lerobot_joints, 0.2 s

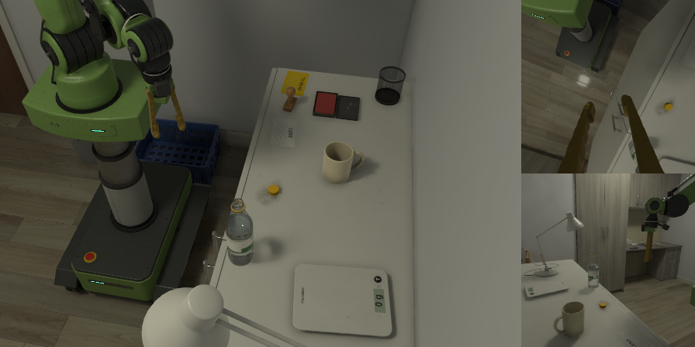R joints -56 -4 129 0 89 21, 285 351 211, -1 1 -100, -57 82 2, 50. Torso joints 255. Camera 1168 760 1078, -66 -13 -74, -19 98 0
{"j1.pos": -55.6, "j2.pos": -4.3, "j3.pos": 128.9, "j4.pos": 0.1, "j5.pos": 89.2, "j6.pos": 21.0, "grip.pos": 52, "t1.pos": 254.7}

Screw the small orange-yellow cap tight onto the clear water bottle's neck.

{"j1.pos": -49.8, "j2.pos": 0.4, "j3.pos": 133.3, "j4.pos": -0.4, "j5.pos": 89.2, "j6.pos": 7.2, "grip.pos": 52, "t1.pos": 254.7}
